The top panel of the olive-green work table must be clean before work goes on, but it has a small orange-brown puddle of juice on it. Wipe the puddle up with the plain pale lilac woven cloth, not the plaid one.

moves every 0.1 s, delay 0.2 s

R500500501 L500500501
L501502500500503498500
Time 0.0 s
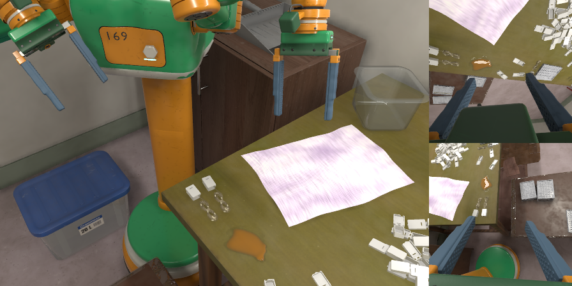C542 R444597386556574461422530445080e372585415 L541604380501590457588479458080e494551388

L503506499501507495500
L506510498501513492500
L508514497502518488500
L509517497502521485500
L510519496502522485500
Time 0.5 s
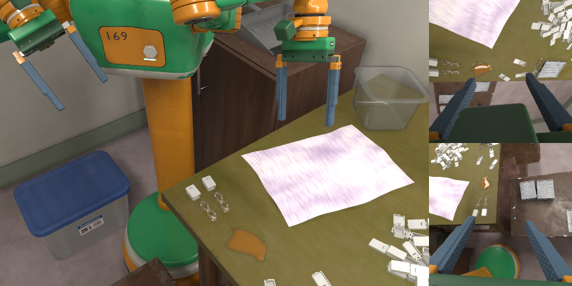C542 R443597386556574461422530445080e372585415 L543607379503591458579472445080e494552387

L510519496502523485500
L510518496502523484500
L510518496502523484500
L509518497502523484500
L508518498502523484500
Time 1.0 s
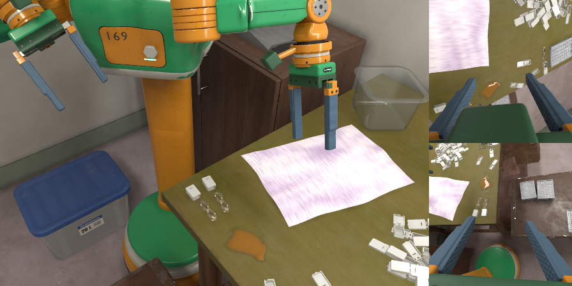C542 R444597386556574461422530445080e372585415 L549618376511590459538458418080e495559384

L508518498503523484500
L507518499503523484500
L506518500502523484500
L505519501502524484500
L504519502503524484500
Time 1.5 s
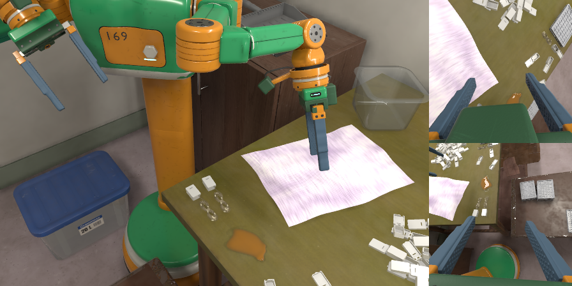C542 R444597386556574461422530445080e372585415 L553628374518588456487458410080e496568381

L503519503503523485500
L502519503502523485500
L502519504502523484500
L501518505502523484500
L500518506503523485500
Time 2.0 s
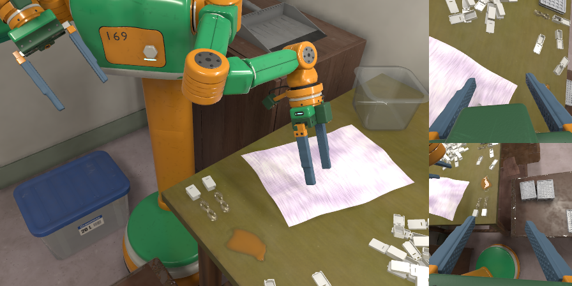C542 R444597386556574461422530445080e372585415 L555639375522583450439472426080e498582379

L499519506503523485500
L498517506502520486500e501523508
L498513506501516489500
L499508505501511493500
hold
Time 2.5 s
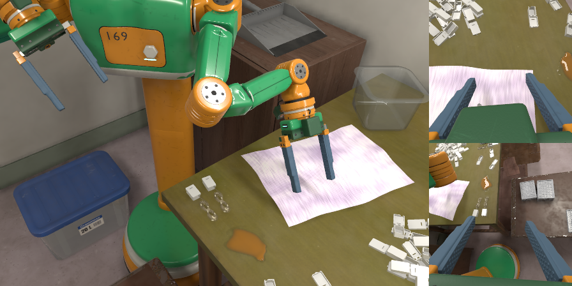C542 R444597386556574461422530445080e372585415 L555648377523579443410496457080e499598383

L500501501
hold
hold
L499506501
L499514501500499500500
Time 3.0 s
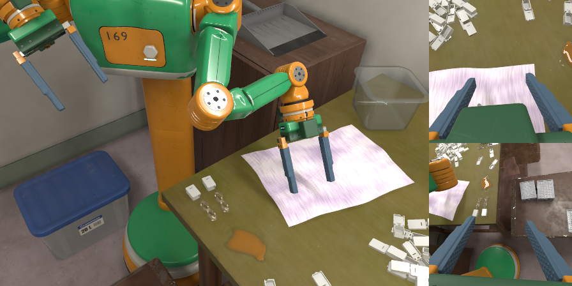C542 R444597386556574461422530445080e372585415 L555650378522579442407500463080e500601384

L499513501
L499508501501499500500
L499506501
L499506501
hold
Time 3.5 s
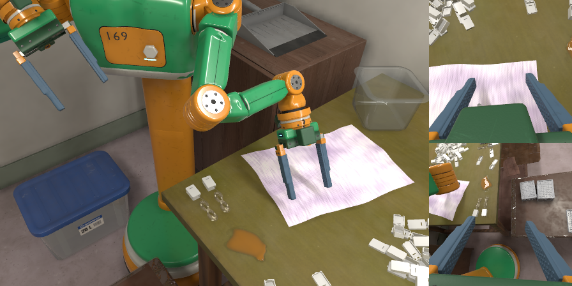C542 R444597386556574461422530445080e372585415 L554655378523579443407500462080e498603385

hold
hold
L500501501
hold
L500501501
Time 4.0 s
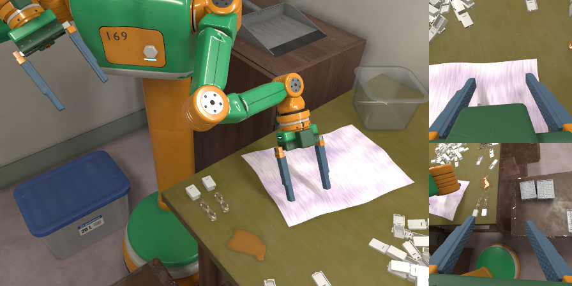C542 R444597386556574461422530445080e372585415 L554656378523579443407500462080e498603386

hold
L500501501
L500501501
L500501501
L500501500
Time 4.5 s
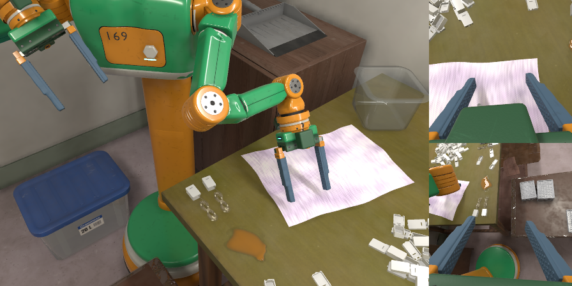C542 R444597386556574461422530445080e372585415 L554657378523579443407500462080e498604386

L500501500499500500460
L500500501499500500460
L500500501500500500460
L500500501500500499460
L500500501500500500468
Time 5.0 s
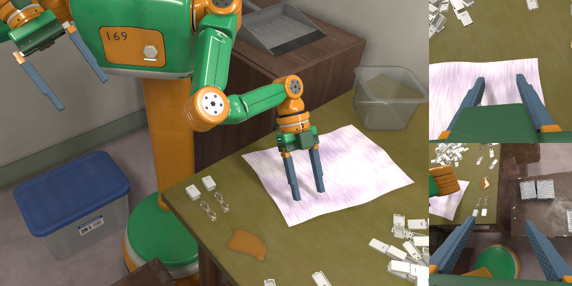C542 R444597386556574461422530445080e372585415 L554658378523579443407500462039e498604386

L500500501500500500500
hold
hold
L500500501500500500540
hold
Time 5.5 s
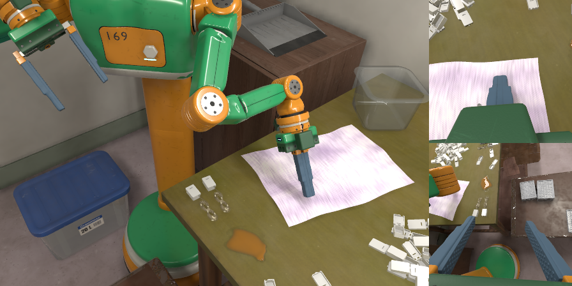C542 R444597386556574461422530445080e372585415 L554658378523579443407500462000e497604386

hold
hold
L500500500500500500540
L500501500
L499502501
